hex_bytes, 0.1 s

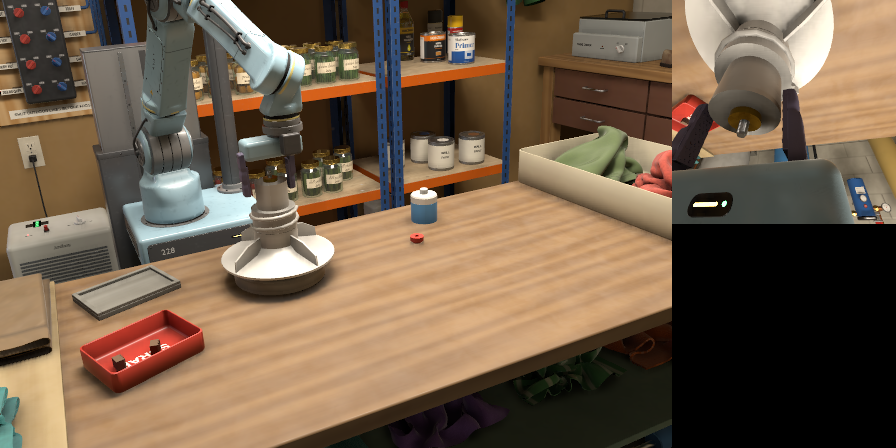R -109 341 1092, 0 100 0, 91 0 42, 72. Base. Camera 521, -2 37 93, 100 6 0

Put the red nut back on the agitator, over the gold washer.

80181672C8018017F3000800800800
